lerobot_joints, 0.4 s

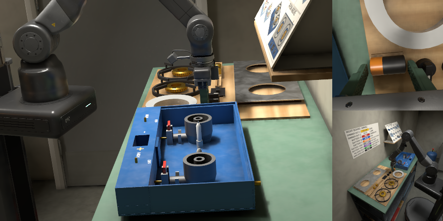R joints -17 50 89 0 41 2, 554 85 866, 0 0 -100, -26 97 0, 67. Torso joints 499. Base. Camera 1037 -1394 1416, -36 87 -34, 93 35 -8
{"j1.pos": -17.2, "j2.pos": 49.9, "j3.pos": 89.1, "j4.pos": 0.1, "j5.pos": 40.7, "j6.pos": 2.3, "grip.pos": 61, "t1.pos": 499.5, "forward.pos": 0.0, "left.pos": 0.0, "turn_left.pos": 0.0}

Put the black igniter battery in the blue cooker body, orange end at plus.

{"j1.pos": -17.2, "j2.pos": 49.7, "j3.pos": 88.7, "j4.pos": 0.1, "j5.pos": 41.6, "j6.pos": 2.3, "grip.pos": 44, "t1.pos": 499.5, "forward.pos": 0.0, "left.pos": 0.2, "turn_left.pos": 0.0}
